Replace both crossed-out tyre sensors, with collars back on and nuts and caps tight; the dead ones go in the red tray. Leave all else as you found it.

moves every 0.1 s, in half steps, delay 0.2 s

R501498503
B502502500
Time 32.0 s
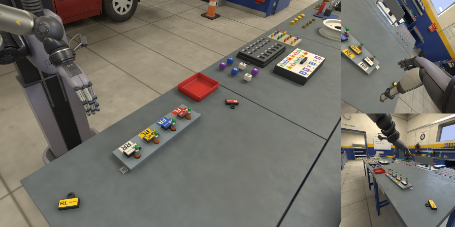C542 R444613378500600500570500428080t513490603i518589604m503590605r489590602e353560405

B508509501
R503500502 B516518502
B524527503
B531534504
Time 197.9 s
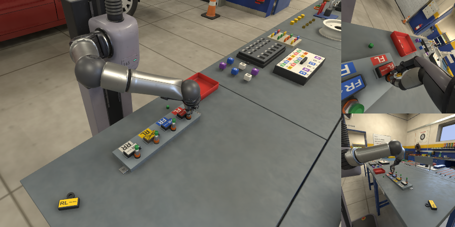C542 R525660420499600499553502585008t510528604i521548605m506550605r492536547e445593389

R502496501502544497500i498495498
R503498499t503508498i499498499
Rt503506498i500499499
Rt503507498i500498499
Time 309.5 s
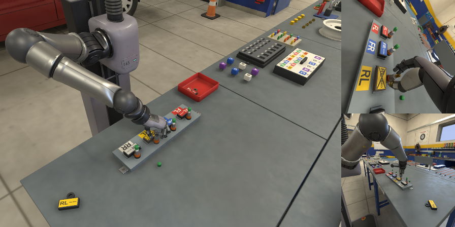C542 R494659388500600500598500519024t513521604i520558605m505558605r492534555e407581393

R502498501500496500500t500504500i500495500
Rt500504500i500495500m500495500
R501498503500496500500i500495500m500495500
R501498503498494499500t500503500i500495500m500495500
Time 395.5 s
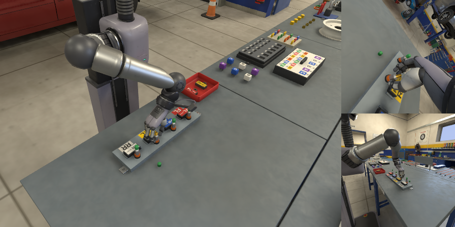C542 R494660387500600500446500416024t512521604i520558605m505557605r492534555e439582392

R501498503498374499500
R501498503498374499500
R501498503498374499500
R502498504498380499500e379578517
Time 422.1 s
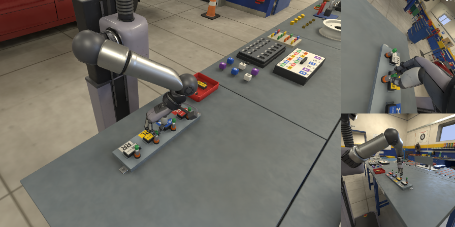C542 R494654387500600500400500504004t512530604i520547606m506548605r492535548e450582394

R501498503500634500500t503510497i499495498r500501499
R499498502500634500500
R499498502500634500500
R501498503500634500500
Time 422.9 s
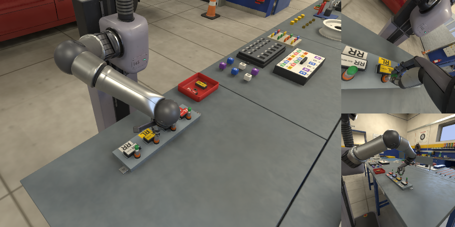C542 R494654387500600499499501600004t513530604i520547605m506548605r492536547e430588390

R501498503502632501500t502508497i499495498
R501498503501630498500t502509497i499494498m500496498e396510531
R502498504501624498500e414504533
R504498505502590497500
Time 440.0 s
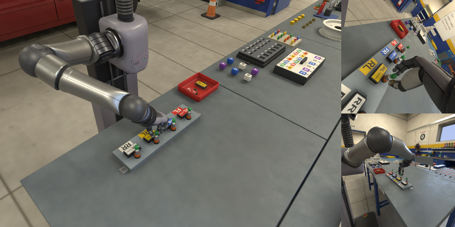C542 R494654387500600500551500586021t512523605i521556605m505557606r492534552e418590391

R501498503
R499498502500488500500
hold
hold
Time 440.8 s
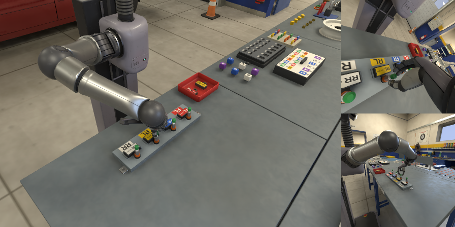C542 R494654387500600500522500598017t512524605i520554605m505554606r492534555e426590389

R502500501500504500500t500505500i500495500m500494500
R502498501500506500500t500505500i500494500
R501498503500508500500t500500499i500499500
R501500503500514500500t501506498i499497498m500498498
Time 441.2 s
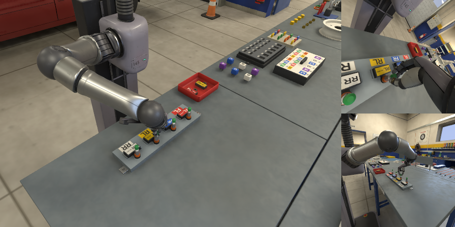C542 R494654387500600500524500597007t512529605i520549606m505548606r492534555e425590389

R501500503499544502500t501511496i499496498m500497497r500500498
R501500503499576502500t502514496i499494498m500495497
R499498502500600500500i499494498r500500497
R499498502498608499500
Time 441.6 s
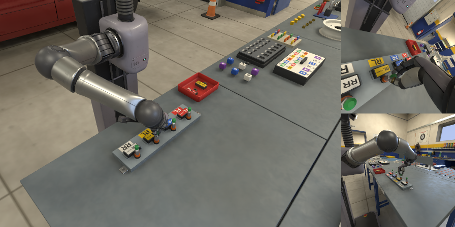C542 R494654387499600500546500589004t512530604i520548605m505547605r492534554e420590390

R501498503498610499500r500500498
R502498504501604498500t505509497i499495498r500500498
R504498505502574497500t506507498m500496498r500500498
Rr500500498
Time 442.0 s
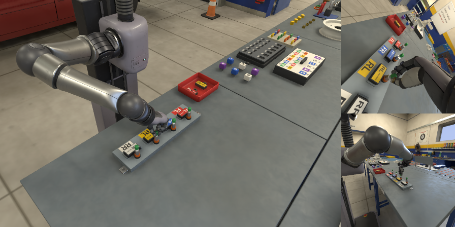C542 R494654387499600499590501543003t509532604i520548605m505547605r492534551e406590395

Rt508508498i498497499r500501498
Rt507509497r500501498
hold
Rt504508498i499497499
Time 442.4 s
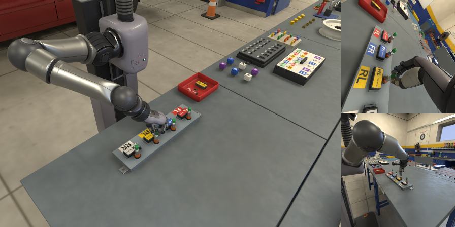C542 R494654388501600500596499527004t511530604i520547605m506547605r492534549e404589397

Rt501503499i500499499m500498499
Rt500499500i500501500m500501500r500500501
Rt500498500i500502500m500502500
Rt501497500i500503500m500503500
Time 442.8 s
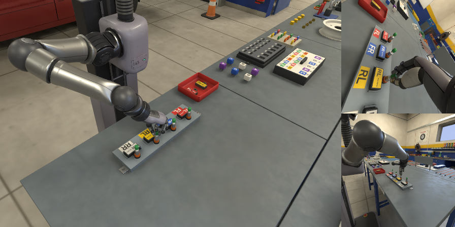C542 R494654388501600500596499527006t510529604i520548605m506548605r492535548e404589397

Rt501496500i500504500m500504500
R500496500t501488500i500512500m500512500r500499503
R500478500t501484500i500518500m500517500r500499504
R501454503i500515500r500499505
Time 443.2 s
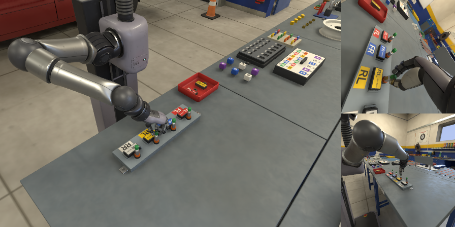C542 R494654388501600500596499527017t511524605i520553605m506554605r492534550e404589397

R501432503499490502500t501492500
R499420504499476502500r500500502e498504499
R497414505500464500500r500500501e503514492
R490412510500458500500r500500501e504518491
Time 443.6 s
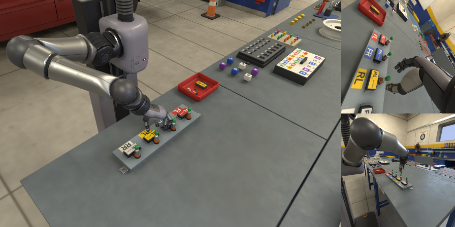C542 R494642388500600500594500535045t512510605i520568605m506568605r492534554e403588398

R483408518500456500500e506514492
R479406524500456500500e507510493
R476416525502464501500e505510493
R478434521502474501500e502506497
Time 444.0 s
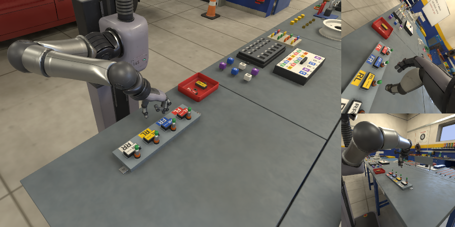C542 R491626391501600500581500558045t512510605i520568605m506568605r492533555e403591396

R485460514
R494482508500494500500
hold
hold
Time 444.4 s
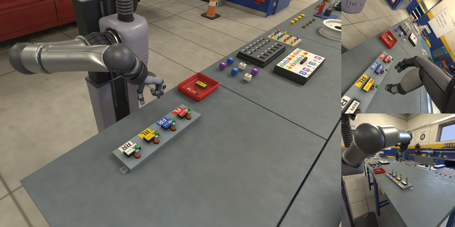C542 R488620393500600500576500565045t512510605i520568605m506568605r492533555e404591396

hold
hold
hold
hold
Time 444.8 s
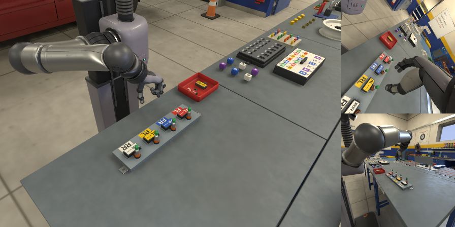C542 R488620393500600500576500565045t512510605i520568605m506568605r492533555e404591396

hold
hold
hold
hold
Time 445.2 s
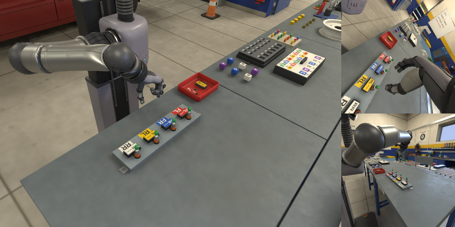C542 R488620393500600500576500565045t512510605i520568605m506568605r492533555e404591396

done
